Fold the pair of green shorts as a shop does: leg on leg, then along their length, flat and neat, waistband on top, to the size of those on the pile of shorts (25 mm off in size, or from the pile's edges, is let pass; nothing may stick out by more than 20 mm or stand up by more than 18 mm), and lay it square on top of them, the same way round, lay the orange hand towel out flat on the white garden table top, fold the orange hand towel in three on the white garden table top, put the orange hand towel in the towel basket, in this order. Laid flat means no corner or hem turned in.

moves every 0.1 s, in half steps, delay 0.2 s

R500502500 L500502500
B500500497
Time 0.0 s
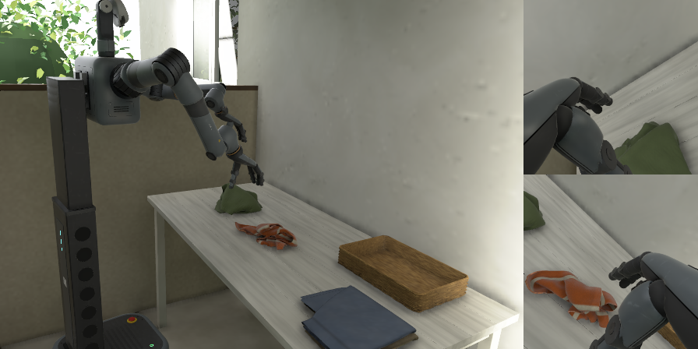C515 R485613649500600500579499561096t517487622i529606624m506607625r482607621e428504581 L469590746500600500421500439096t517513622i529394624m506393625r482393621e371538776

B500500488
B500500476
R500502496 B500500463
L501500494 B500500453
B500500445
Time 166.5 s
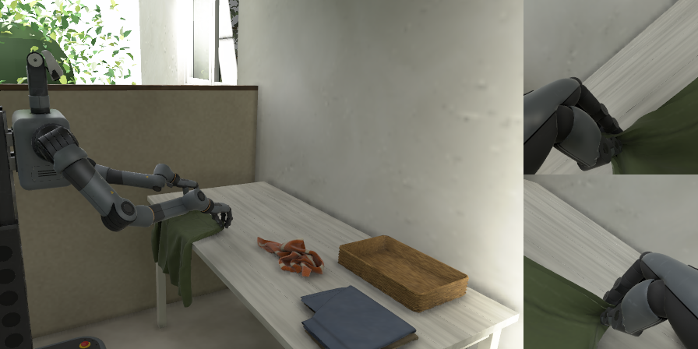C515 R462669682517594529578469555000t515539624i524551625m506553625r487547621e383625582 L422669752528595514414531460000t515466622i524451624m506451625r487453621e299626723

hold
hold
hold
hold
hold
hold
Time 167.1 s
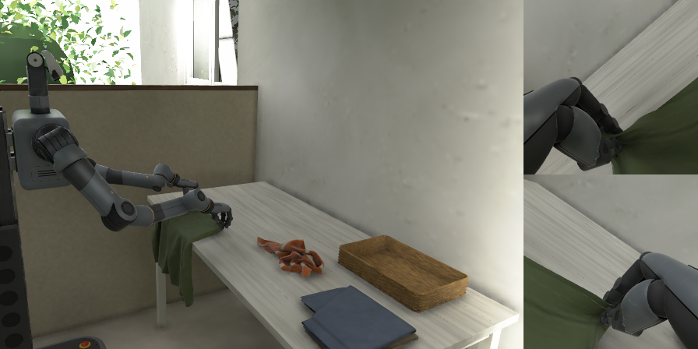C515 R462669682517594529578469555000t515539624i524551625m506553625r487547621e383625582 L422669752528595513414531460000t515466622i524451624m506451625r487453621e299626723

hold
hold
hold
hold
hold
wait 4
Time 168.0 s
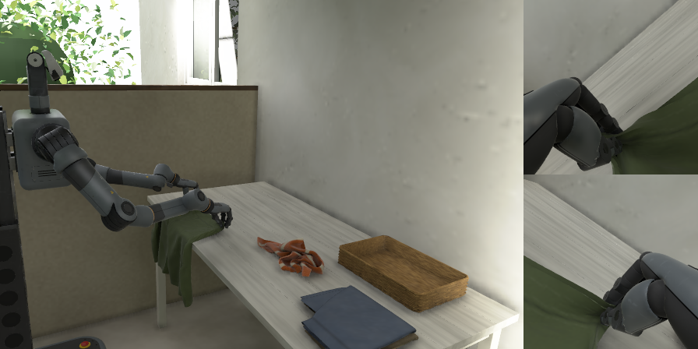C515 R462669682517594529578469555000t515539624i524551625m506553625r487547621e383625582 L422669752528595514414531460000t515466622i524451624m506451625r487453621e299626723

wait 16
B503500500
B510500500
B519500500
L504506504 B530500500
B539500500
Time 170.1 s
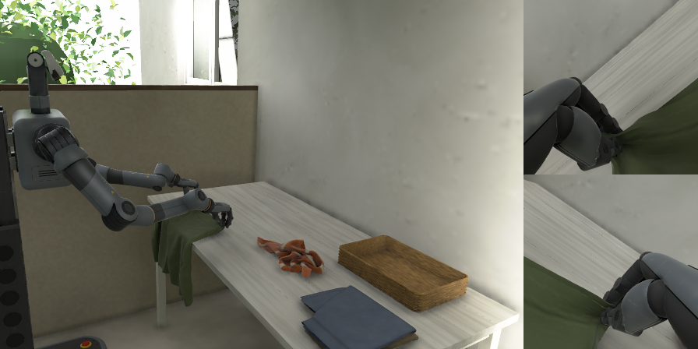C515 R463669682518594529578469555000t515539624i524551625m506553625r487547621e385625583 L423669753528595514414532460000t515466622i524451624m506451625r487453621e300626724

B547500500
B553500500
B559500500
B563500499
B564500499
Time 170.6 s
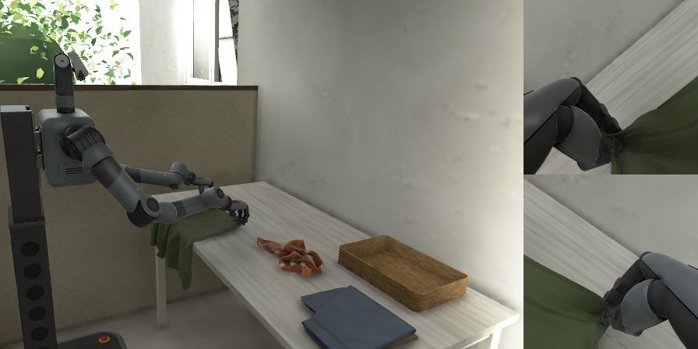C515 R483669694517594529578469555000t515539624i524551625m506553625r487547621e404625594 L442669764528595514414531460000t515466622i524451624m506451625r487453621e320626735

B564500500
B562500500
B558500500
B553500500
B546500500
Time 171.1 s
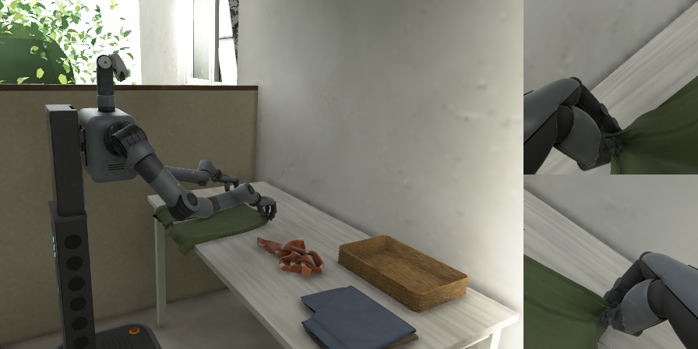C515 R514670711517594529578469555000t515539624i524551625m506553625r487547621e434625611 L473670782528595513414531460000t515466622i524451624m506451625r487453621e350626753

B539500500
B531500500
B521500500
B510500500
hold
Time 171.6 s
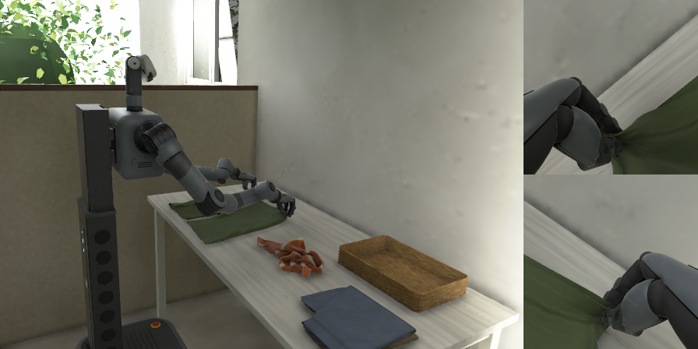C515 R535670723517594529578469555000t515539624i524551625m506553625r487547621e455625623 L495670794528595513414531460000t515466622i524451624m506451625r487453621e371626765

hold
hold
hold
hold
hold
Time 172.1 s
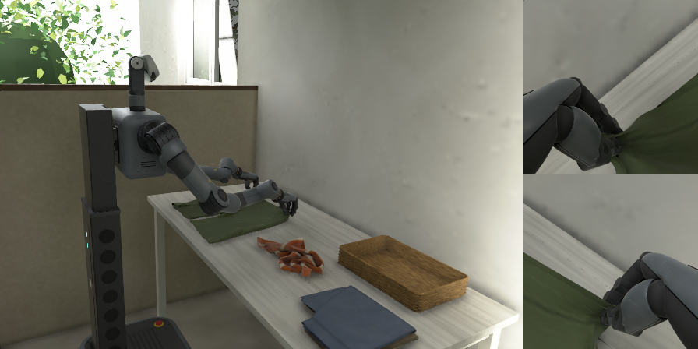C515 R537669724518594529578469555000t515539624i524551625m506553625r487547621e457625624 L496669795528595514414531460000t515466622i524451624m506451625r487453621e373626766

hold
hold
R502508500500500498500 L500508502
R506518501498500496500 L500518504500500498500
R508522501498502496500 L498522504502500496500
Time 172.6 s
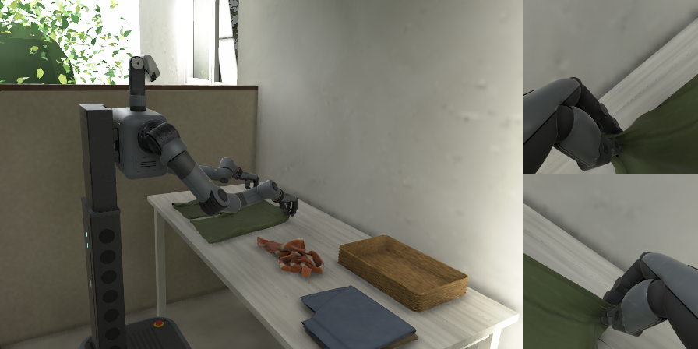C515 R537669724517594529578469555000t515539624i524551625m506553625r487547621e457625624 L496669795528595514414531460000t515466622i524451624m506451625r487453621e373626766

R508520501499502494500 L498522502
R506520499499502494500 L498520502502500498500
R506518499 L498518504
R504512498498500498500 L498512504500500498500
L500506500
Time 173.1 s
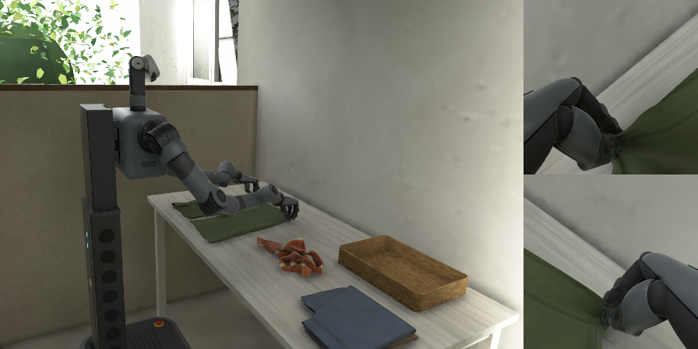C515 R539674725522594528577466554000t515539624i524551625m506553625r487547621e455627628 L496674796530594514415534460000t515466622i524451624m506451625r487453621e374628763

hold
hold
Rt508539479i498475487r500501500 Lt506466484i498522488m500512493r500499500
Rt505526488i499487494m500496496r499508501 Lt504477491i499511495m500503497r499492501
Rt503499498i501510501m500512500r498519501 Lt502500500i501488502m500484501r498483502
Rt502480500i502522501m500519500r497528500 Lt502517502i502477501m500475500r497472501
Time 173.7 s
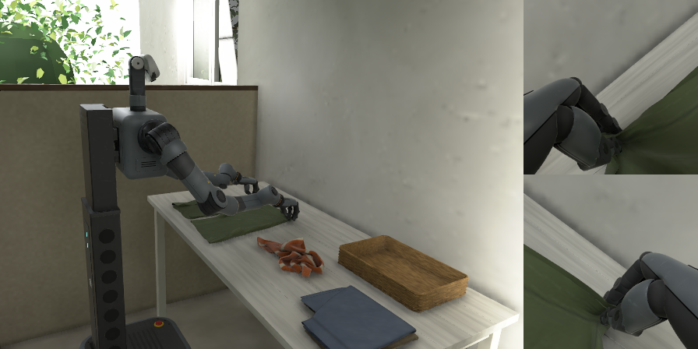C515 R539675725522594527577466554000t515539624i524551625m506553625r487547621e455627629 L496675796531594514415534460000t515466622i524451624m506451625r487453621e374628763

Rt503474500i502526499m500518499 Lt502522502i503473500r498480500
Rt501475500i502521498m500516499r499512499 Lt501520501i502479498m500485499r499489499
Rt501481500i501509499m500509500r500505499 Li501490499m500492500r499494499
Rt500485500i500502500 L500506500t500508500i500498500m500496500
R500508500t500487500m500501500 Lt499507500
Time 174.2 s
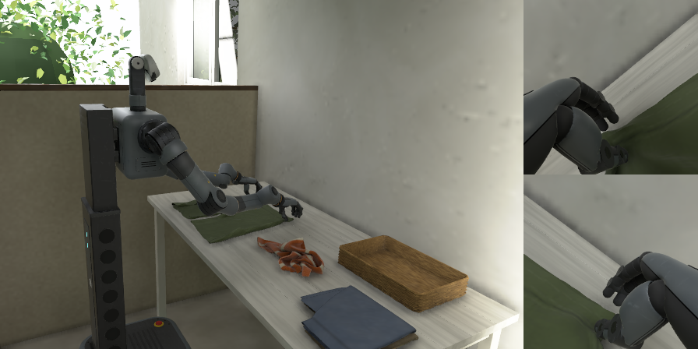C515 R540675725523594527577466554036t517522623i526576625m506573624r485576621e455627629 L496675797531594514415534460038t517480624i526425625m506426625r485426622e374628763

Rt499489500i500499500 Li500501500
Lt499506500
Lt499506500
Rt499493501
hold
Rt498494501
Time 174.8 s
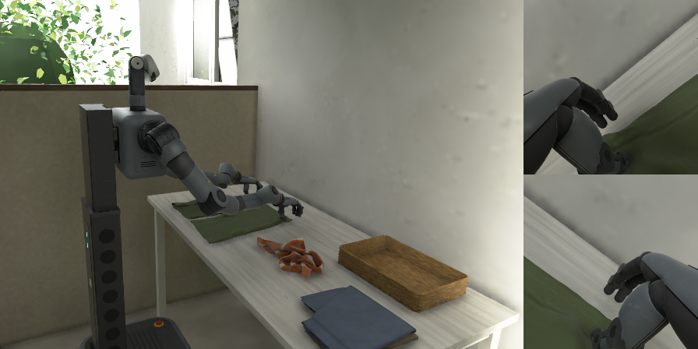C515 R540674725522594527577466554048t518513623i526578625m506578624r485578621e456627628 L496675796531594514415534460045t517484623i526423625m506422625r485422621e374628763

hold
R500510498t498495501 L500502502
R502496498498502502500 L505478506498500504500
R504478498496502504500t499495501 L507452507497500508500t500504501
R506464499496500504500t499498500 L507438505495500511500t500499501
R506458499496500504500t501504500 L498440504495500513500t501496500
R506458495495500507500t501506499 L489442507497502510500t500495500
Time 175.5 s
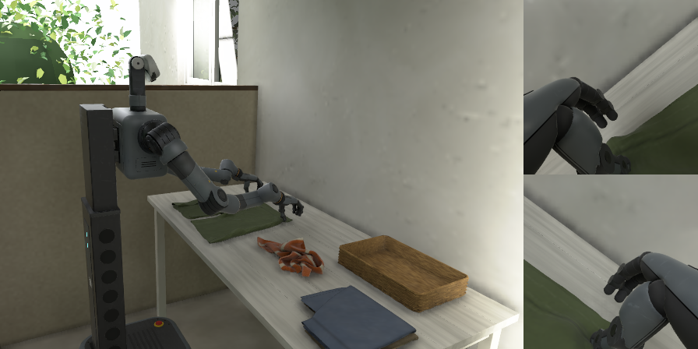C515 R540672724521594525578468554051t516510624i526578625m506578624r485578621e457626628 L497670798528595513414531460050t516489623i526423625m506422625r485422621e374625766

R505458493495500507500 L475450510497504510500
R505460487494498505500 L455454514495506511500t500498500
R504462482492498503500t500501500 L437456516495506511500e448472541
R503462472492498503500 L419460518497506510500e431470541
R503464464492496503500 L409464519497506508500
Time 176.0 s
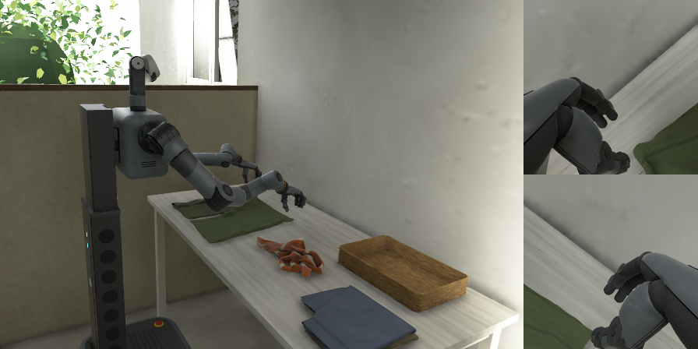C515 R541660723516596521579475556046t517515623i526578625m506578624r485578621e463620625 L491654800519598509410521461045t517484624i526423625m506422625r485422621e371618775

R502466458492496503500e516474458 L405472515495506511500
R503468451492496503500 L405476511495506511500
R501472448492496503500 L412484504495506511500
R501474446492496503500 L418492502497506508500
R499480448492496503500 L419496498499508506500
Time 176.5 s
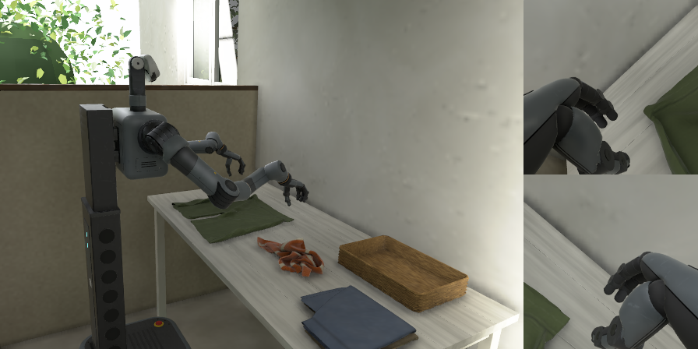C515 R542650712513598514578481560045t517516624i526578625m506578624r485578621e467614615 L467645804511599504407511466045t517484624i526423625m506422625r485422621e350610784

R499484450494496503500 L419496494498508504500
R496490452494492503500 L419496492498508504500
R496492452496490504500 L421498489499508506500
R494492454498488504500 L424498485499508506500
R494494454496488502500 L426498483498508504500
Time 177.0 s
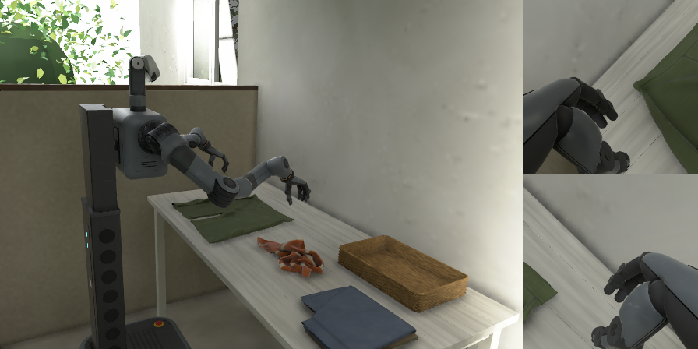C515 R542644698511599509575486565045t517516624i526578625m506578624r485578621e467609603 L444642802505600502404506472045t517484624i526423625m506422625r485422621e328601784

R494496456496488502500 L428500481498508504500
R492498457498490504500 L430500480498508504500
R492498461498490504500 L434500482498506504500
R493502465498490502500 L442502481498506504500
R496502478 L467502489
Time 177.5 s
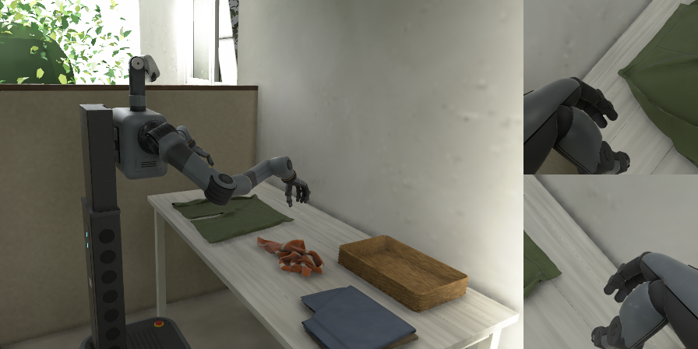C515 R540642685507599508568489573045t517516624i526578625m506578624r485578621e465603593 L423641797502600501402502480045t517484624i526423625m506422625r485422621e310591777

hold
L500504502
hold
hold
hold
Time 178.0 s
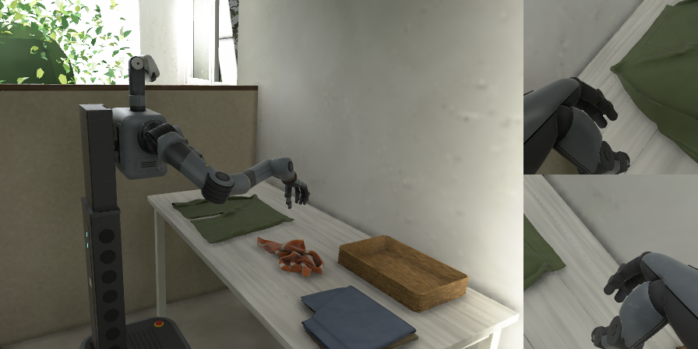C515 R539642680506600507564490576045t517516624i526578625m506578624r485578621e464600589 L415641794500600500402500483045t517484624i526423625m506422625r485422621e303589773

R476500496498502500500t500494500i501506500m500506500r499506500 L499506486500496500500t500505500i501495500m500495500r500495500
R451502495498506502500t500489500i501511500m500512500r499512500 L498514474500492500500t500511500i501489500m500489500r499489500
R441506491498508502500t500484500i501516500m500516500r499516500 L497516468500492500500t500516500i501484500m500484500r499485500
R437506492498506502500t500482500i502517500m500517500r498517500 L497518466500492500500t500518500i501485500m500483499r498483500
R435510492496506504500t500483499i501513500m500516500r499516500 L497520468500490500500t500517499i502484500m500483500r499487500
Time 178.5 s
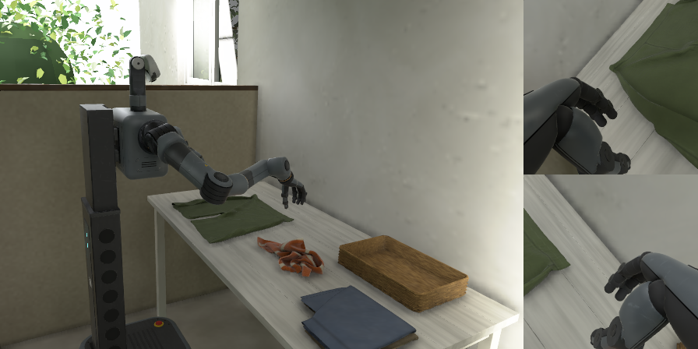C515 R534642680506600506566492575055t517511624i527583625m506583624r484583621e462600586 L415643792500600500402500480054t517488624i527418625m506418625r484417621e303590771

R433512492496508504500 L497522468500488500500m500489500r499490500
R431514492496508504500i500505499 L497524468500490500500m500494500r499494500
R431516492498508504500 L497526470500490500500i500498500
R429518493498510504500e472504479 L499528470500488500500
R429520493496510502500 L499528472500488500500
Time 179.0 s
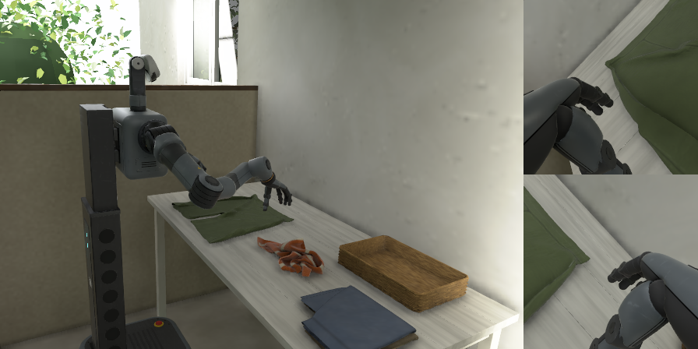C515 R516645677503600503571496570096t517490623i529602625m506604624r482604621e454602579 L414648783500600500404500471096t516510623i529397624m506396625r482397622e301596767

R429522493496508502500 L502530476500488500500
R429524493496508504500 L502530478500488500500
R427526493 L502532482500488500500
R425528493498502502500 L505532485500490500500
R423534491 L505532487500492500500
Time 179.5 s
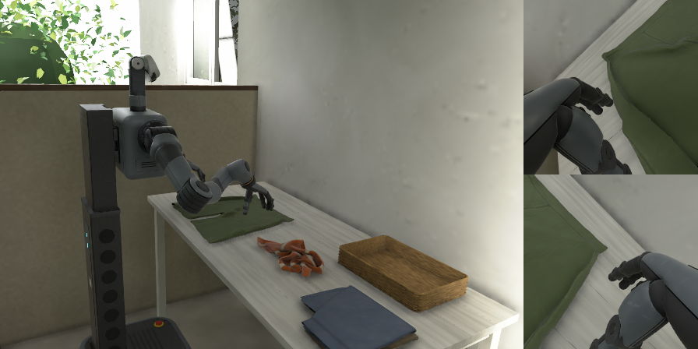C515 R496650675501600500577499563096t517489623i529604624m506604624r482604621e445605574 L415656775500600500409500460096t517510623i529396624m506395625r482396622e302605761

R425538493 L503534492498494500500
R435542494 L505534493
R453544494 L505534493500500500500
R474550496 L505534493
R490554499 L504534496
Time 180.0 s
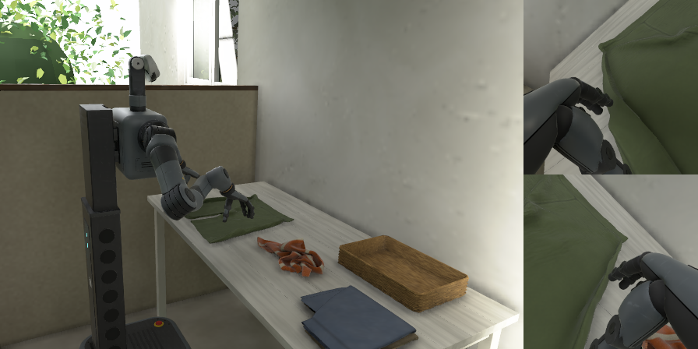C515 R476659673500600499578500563096t517489623i529604624m506604624r482604621e433609570 L416664772500600500412500453096t517510623i529396624m506395625r482396622e304612757

R498556500 L502532498
R500552500 L502528498
R498534500502500500500 L500518498
R500512500
L500502500
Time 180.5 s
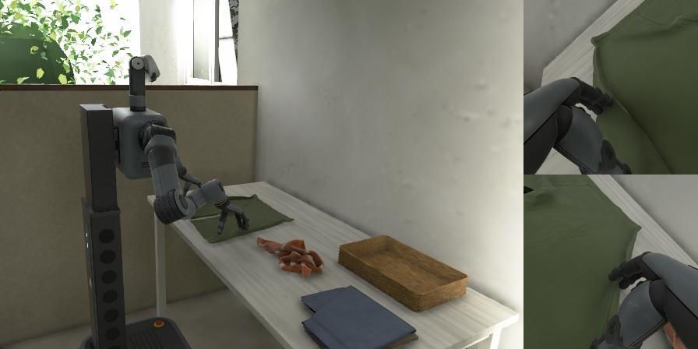C515 R472673672500600499578501563096t517489623i529604624m506604624r482604621e428613571 L417673771500600500411500454096t517510623i529396624m506395625r482396622e306615755

hold
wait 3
L502502500
hold
hold
hold
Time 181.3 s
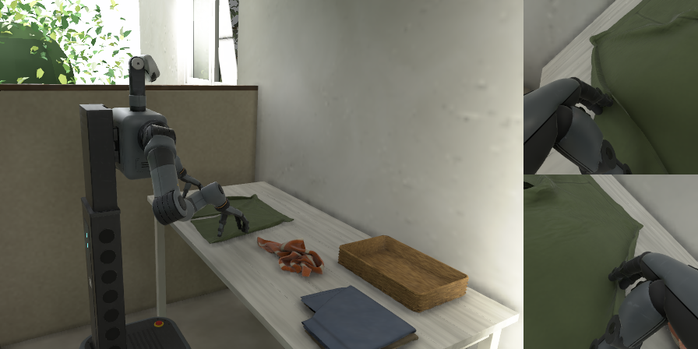C515 R472674672500600500578500563096t517489623i529604624m506604624r482604621e427614571 L417673771500600500411500454096t517510623i529396624m506395625r482396622e306616754

hold
R500504500 L500504500
R500506500 L500506502
R500506500 L500506500
R500506500 L500506500
hold
R498506500 L500504500
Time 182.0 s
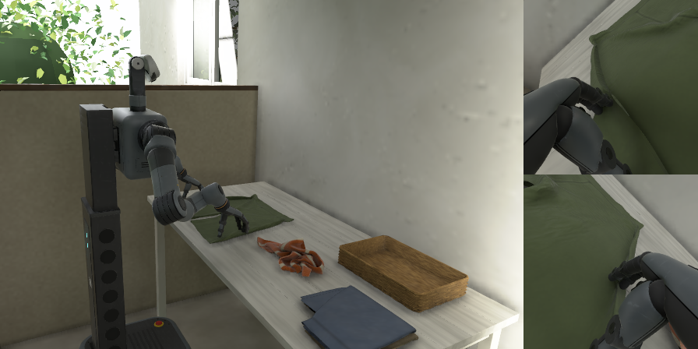C515 R472675672500600500578500563096t517489623i529604624m506604624r482604621e427614571 L417674771500600500411500454096t517510623i529396624m506395625r482396622e306616754

R500506500 L500506500
R500506500 L500506500
L500506500
R500506500 L500506500
R500506500 L500506500
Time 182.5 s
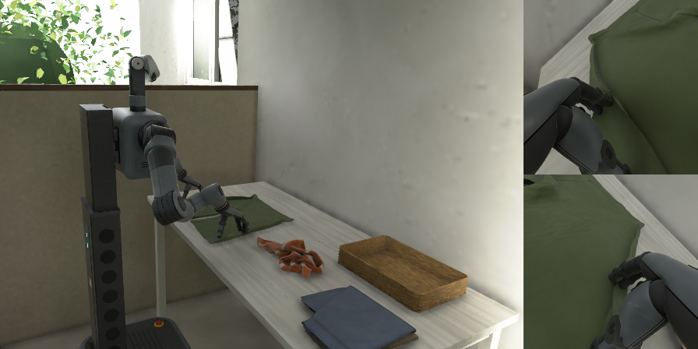C515 R472676672500600500578500562096t517489623i529604624m506604624r482604621e427614571 L417675771500600500411500454096t517510623i529396624m506395625r482396622e306616754

R500506500
L500506500
R500504500
hold
hold
